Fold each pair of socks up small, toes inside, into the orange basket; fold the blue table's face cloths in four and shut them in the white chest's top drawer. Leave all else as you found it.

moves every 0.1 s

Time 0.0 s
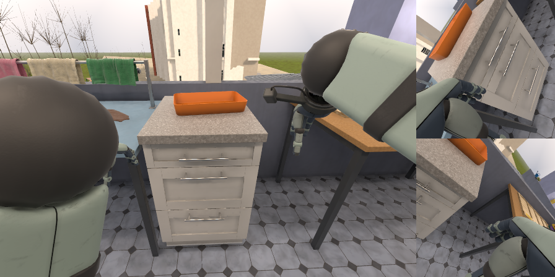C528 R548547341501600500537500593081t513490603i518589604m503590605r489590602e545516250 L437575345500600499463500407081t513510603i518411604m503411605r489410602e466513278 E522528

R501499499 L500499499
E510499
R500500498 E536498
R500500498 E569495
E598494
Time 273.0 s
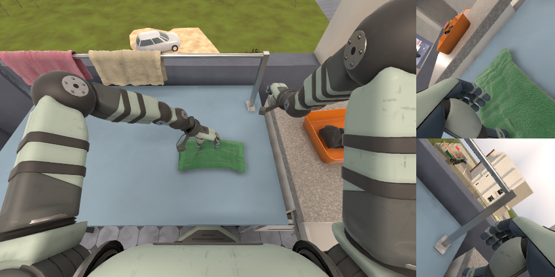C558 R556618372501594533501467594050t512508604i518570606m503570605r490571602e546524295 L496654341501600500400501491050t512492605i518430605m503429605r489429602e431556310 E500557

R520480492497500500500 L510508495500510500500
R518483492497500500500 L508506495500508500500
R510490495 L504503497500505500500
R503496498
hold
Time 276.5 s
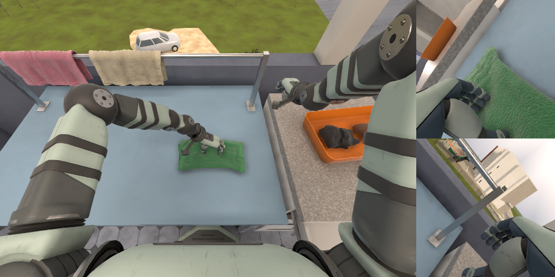C558 R562612370501595530501470595050t512508604i518570606m503570605r490571602e551519291 L500664340501600500400501501050t513493604i518430605m503430605r489429602e437564312 E500557

L500502498
Lt500498501
Lm500499501
hold
Li500499499
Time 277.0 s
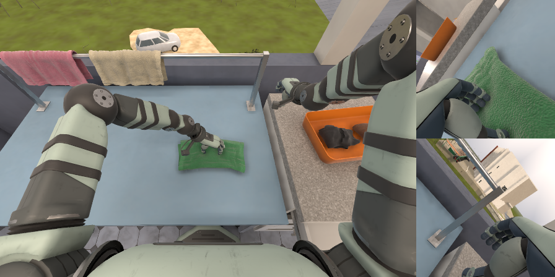C558 R562612370501595530501470595050t512508604i518570606m503570605r490571602e551519291 L500664340501600500400501501050t513492605i518430605m503430605r489429602e437564312 E500557

Lt500498500m500498500
Lt500496500i500503500m500503500r500503500
Lt500495500i500506501m500505500r500505500
Lr500505500
L499503499t500495500i500505500m500505500r500505500
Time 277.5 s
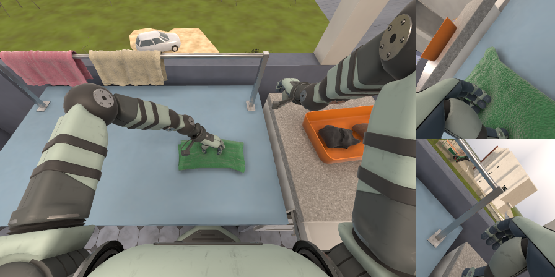C558 R562612370501595530501470595050t512508604i518570606m503570605r490571602e551519291 L500664340501600500400501501044t513490605i518434606m503434605r489434602e437564312 E500557

Lt500495500i500505500m500505500r500505500
L498502498i500506500m500505500r500505500
Lt500495500m500505500r500505500
Lt500495500i500506500m500505500r500505500
Lt500495500i500506500m500505500r500505500
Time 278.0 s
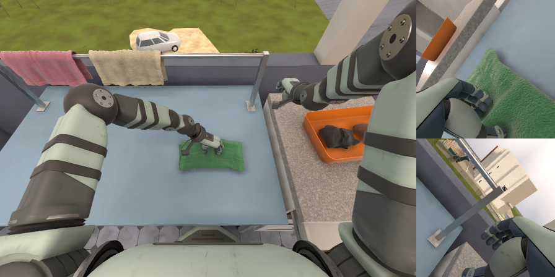C558 R562612370501595530501470595050t512508604i518570606m503570605r490571602e551519291 L500663340501600500400501501034t512487605i518440606m503440605r489442602e437564312 E500557

Lt500494500i500506500m500505500r500505500
Lt500494500i500507500m500505500r500505500
Lt500494500i500507500m500505500r500505500
Lt500493500i500507500m500505500r500505500
Lt500493499i500508499m500505500r500505500
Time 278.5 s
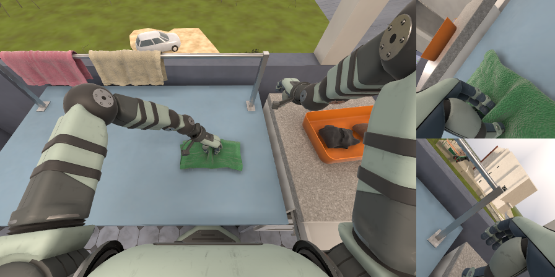C558 R562612370501595530501470595050t512508604i518570606m503570605r490571602e551519291 L500663340501600500400501501021t512481605i518449606m503447605r489449602e437564312 E500557

Lt500492499i500508499m500505500r500505500
Lt501492499i500508499m500505500r500506500
Lt501498500i500508499m500506500r500506500
L499503499500500501500i499508498m500506499r500506500
Li499509497m500507499r500506500
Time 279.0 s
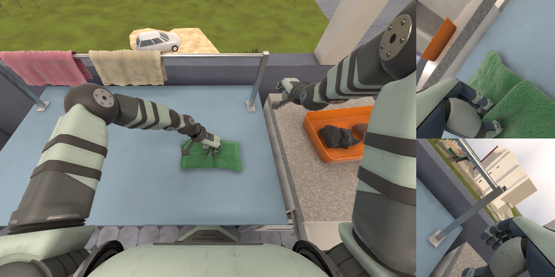C558 R562612370501595530501470595050t512508604i518570606m503570605r490571602e551519291 L500663340501600500400501502013t513481605i518456606m503453606r489458603e437564312 E500557

L498502498m500507499r500505499
Lm500506499
L497503499m500507499
Lt500487497m500503498
Lt502472491i499511495m501507496
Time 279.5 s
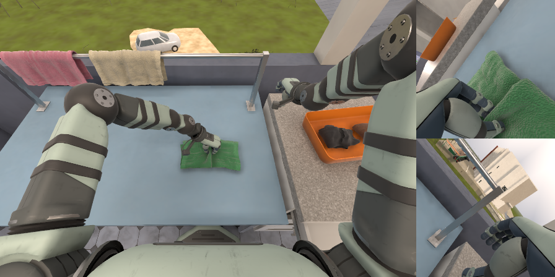C558 R562612370501595530501470595050t512508604i518570606m503570605r490571602e550519291 L500663340500600500400500502009t513480605i518459605m503457606r489461602e438564312 E500557

Lt504460482i498519490m502511493
Lt504459479i496521488m502512493
Lt504459479i495520489
Li497522488m503512494
L499502499t505459479i497523487
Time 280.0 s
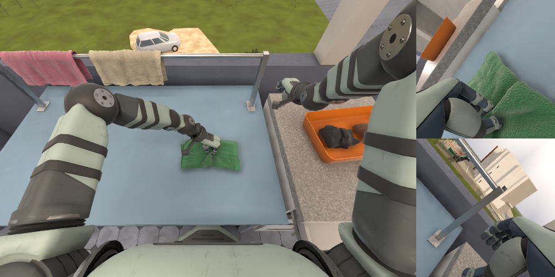C558 R562612370501595530501470595050t512508604i518570606m503570605r490571602e551519292 L500663340500600500400500502005t513476605i518459605m502459606r489461602e438564312 E500557

Lt505459478i496523486m503514493
Lt505458478i497524486
Lm502514492
hold
Lm502514492
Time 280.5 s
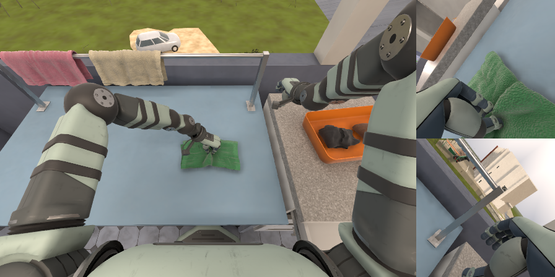C558 R562612370501595530501470595050t512508604i518570606m503570605r490571602e551519292 L500663340500600500400500502004t514476605i518459605m503459606r489461602e438564312 E500557

hold
hold
L498502498t505457477
hold
Li496524486
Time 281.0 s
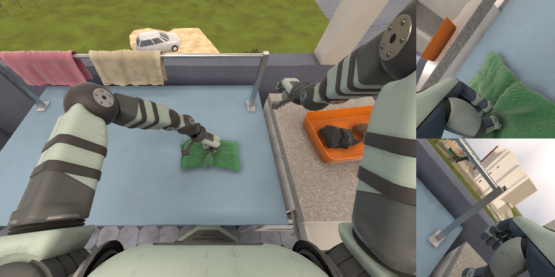C558 R562612370501595530501470595050t512508604i518570606m503570605r490571602e551519291 L500663340500600500400500502004t514476605i518459605m503459606r489461602e437564312 E500557

hold
hold
hold
hold
hold
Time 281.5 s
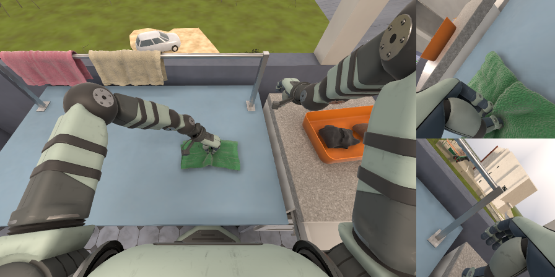C558 R562612370501595530501470595050t512508604i518570606m503570605r490571602e551519291 L500663340500600500400500501004t514476605i518460605m503459606r489461602e437564312 E500557

hold
hold
hold
hold
hold
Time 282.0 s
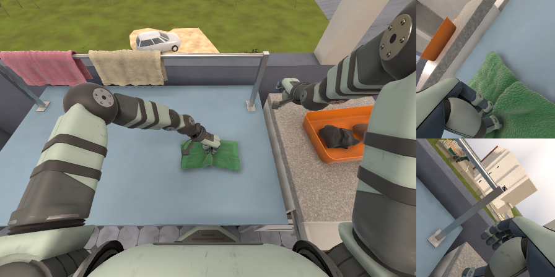C558 R562612370501595530501470595050t512508604i518570606m503570605r490571602e550519291 L500663340500600500400500501004t514476605i518460605m503459606r489461602e437564312 E500557

hold
hold
hold
hold
hold
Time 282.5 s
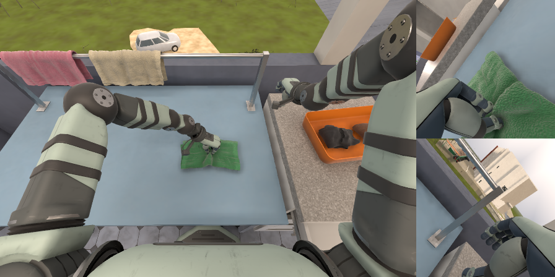C558 R562612370501595530501470595050t512508604i518570606m503570605r490571602e550519291 L500663340500600500400500501004t514476605i518460605m503459606r489461602e437564312 E500557

L499497499
L498493498
L498490498
L499487499
L500485499
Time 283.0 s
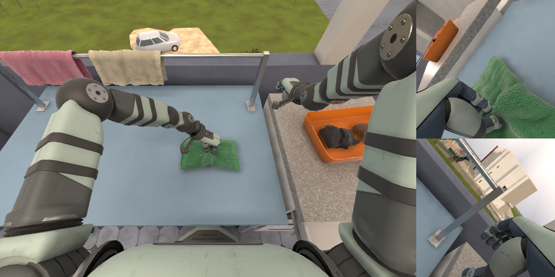C558 R562612370501595530501470595050t512508604i518570606m503570605r490571602e551519291 L500659340500600500400500501004t514476605i518460605m503460606r489461602e437560312 E500557

L499483499
L499482499
L500481499
L500481499
L499481499
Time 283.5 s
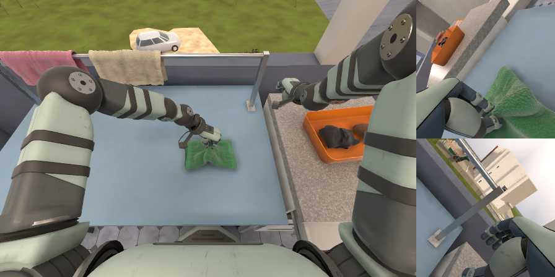C558 R562612370501595530501470595050t512508604i518570606m503570605r490571602e551519291 L499649340500600500400500501004t514476605i518460605m503460606r489461602e435553310 E500557

L499480499
L500480499
L500481499
L500481499
L499481499
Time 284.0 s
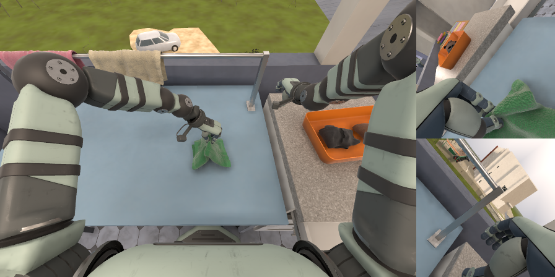C558 R562612370501595530501470595050t512508604i518570606m503570605r490571602e551519291 L499639340500600500400500501004t514476605i518460605m503460606r489461602e434546308 E500557

L499482499
L500482499
L500483499
L500484498
L499486498
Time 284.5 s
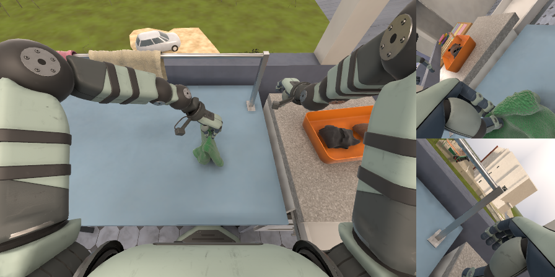C558 R562612370501595530501470595050t512508604i518570606m503570605r490571602e551519291 L499630340500600500400500501004t514476605i518459605m503460606r489461602e432540305 E500557

L499487499
L500488500
L500493499
hold
hold
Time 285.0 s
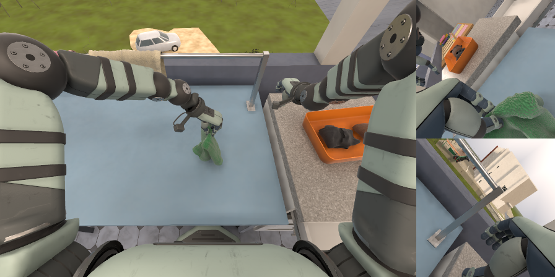C558 R562612370501595530501470595050t512508604i518570606m503570605r490571602e551519291 L499627340500600500400500501004t514476605i518459605m503460606r489461602e432537304 E500557

hold
hold
hold
hold
hold
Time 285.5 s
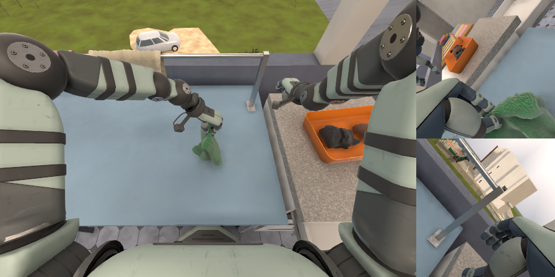C558 R562612370501595530501470595050t512508604i518570606m503570605r490571602e551519291 L499627340500600500400500501004t514476605i518459605m503460606r489461602e432537304 E500557

hold
hold
hold
hold
hold
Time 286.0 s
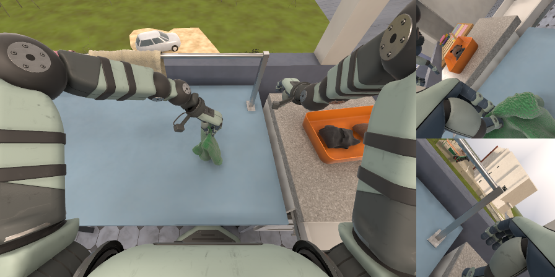C558 R562612370501595530501470595050t512508604i518570606m503570605r490571602e551519291 L499627340500600500400500501004t514476605i518459605m503460606r489461602e432537304 E500557

hold
hold
hold
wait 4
L498504499500500497500
L496508499500499494500e487515505
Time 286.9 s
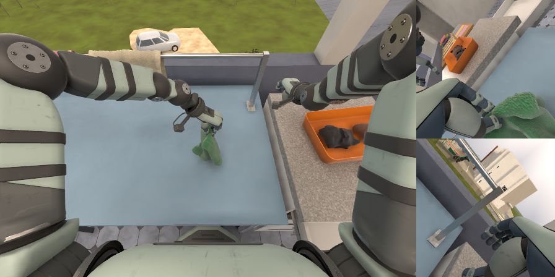C558 R562612370501595530501470595050t512508604i518570606m503570605r490571602e550519291 L499628340502600500400502501004t514476605i518459605m503460606r489461602e431538304 E500557

L494511499500499493500e484518505
L493512500501500492500
L492513500500500493500
L492513499500500494500
L491513499500500494500
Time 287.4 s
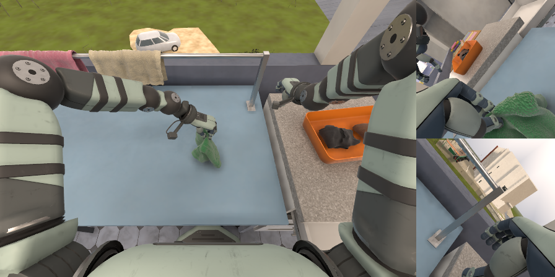C558 R562612370501595530501470595050t512508604i518570606m503570605r490571602e551519291 L496634340514599500401514501004t514475605i518459605m503459607r489461602e423546306 E500557

L489514498500500494500
L487514499500500495500
L487514499500500495500
L486514499500500494500m502515491
L485515499500500494500
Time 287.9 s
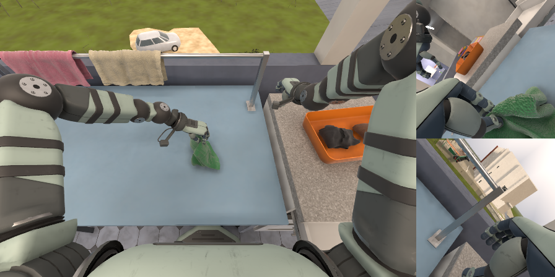C558 R562612370501595530501470595050t512508604i518570606m503570605r490571602e551519291 L490642340524597500403524501004t514475605i519458605m503459607r489461602e417555306 E500557

L485515499500500495500
L485514499500500495500
L484514499500500495500
L484514499500500495500
L483513499501500495500
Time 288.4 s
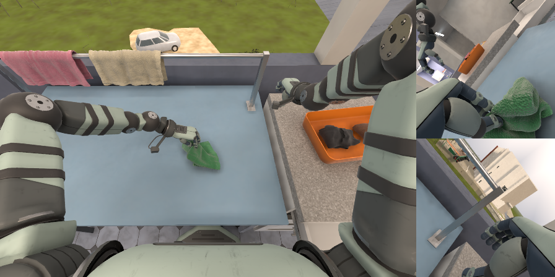C558 R562612370501595530501470595050t512508604i518570606m503570605r490571602e551519291 L482650340533594499406533501004t514474605i519458606m503458607r489461602e410564305 E500557

L483512499500500495500
L483511499500500495500
L483511499500500496500
L483510499500500496500
L484509499500500496500
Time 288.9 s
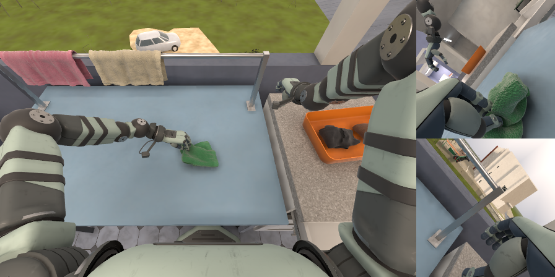C558 R562612370501595530501470595050t512508604i518570606m503570605r490571602e551519291 L473656340541591499409541501004t514474605i519457606m503458607r489461602e405573303 E500557

L483509500500500496500
L483508500500500496500
L484507499500499496500
L485507499500499497500
L485507499500500498500
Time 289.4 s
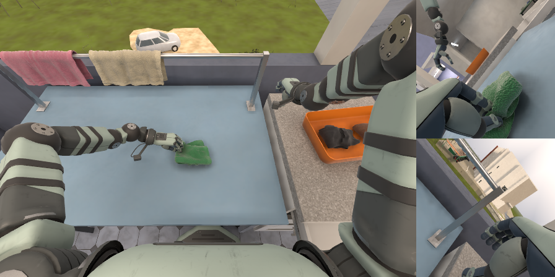C558 R562612370501595530501470595050t512508604i518570606m503570605r490571602e551519291 L465660341547588500412547501004t514474605i519457606m503458607r489461602e401580300 E500557

L486507499
L487507498
L488507498
L492507498
hold
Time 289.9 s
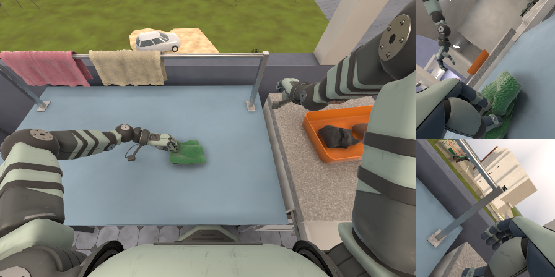C558 R562612370501595530501470595050t512508604i518570606m503570605r490571602e551519292 L459661341549587500413549502004t514474605i519457606m503458608r489461602e399582298 E500557

hold
L497504498
L497502498t502467484i497519490m502510493r500497501
L497501498t500486495i499500499m500494499r499490501
L497499498t499503499i499488499m501488499r500484500
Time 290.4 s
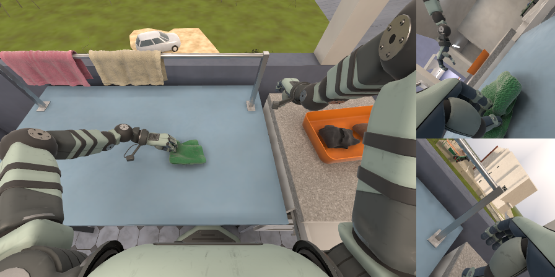C558 R562612370501595530501470595050t512508604i518570606m503570605r490571602e551519292 L458660341549587500413549501007t514473604i518453607m502453607r489455603e399582298 E500557

L497498499t499506500i499486500m502487499
L498497499t498508500i499489498m502488498r501492499
L497496499t498507501i500492499m502491498r501494500
L495496498t499506500i500496499m501496499
L493497499t499504500i500501500m500501500
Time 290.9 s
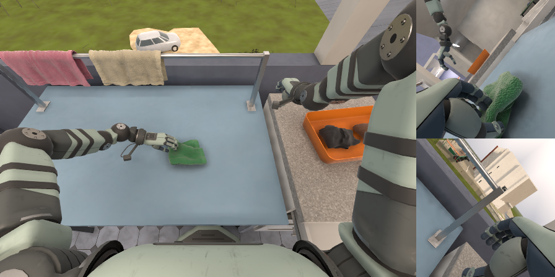C558 R562612370501595530501470595050t512508604i518570606m503570605r490571602e551519291 L456659340548588500412548501029t512481604i517439605m504439604r490442602e398580297 E500557

L492497499t500497500i500499501m499499501r500501500
L493497499t501486498i500504500m499501500
L494497499500500501500t503475493i500510498m500504499
L495496499500500502500t500502500i500501500m500501500r500499500
L495495499500500503500t500504501i500500501r499500500
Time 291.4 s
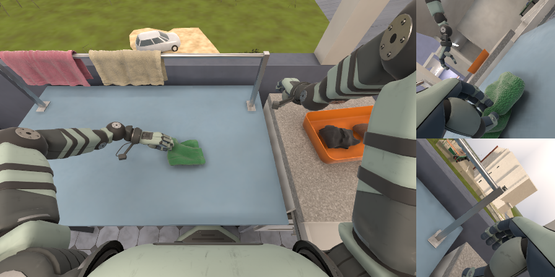C558 R562612370501595530501470595050t512508604i518570606m503570605r490571602e551519291 L452658340547589499411547501015t513470603i517444605m504441605r490443602e397579296 E500557

L495495499500500503500t500499500i500503500m500502500r500503500
L496495499500500503500t500507501i500499500m500501500r500499500
L496495499500500503500i500498500
L496496499
L497496499499500502500i500499500
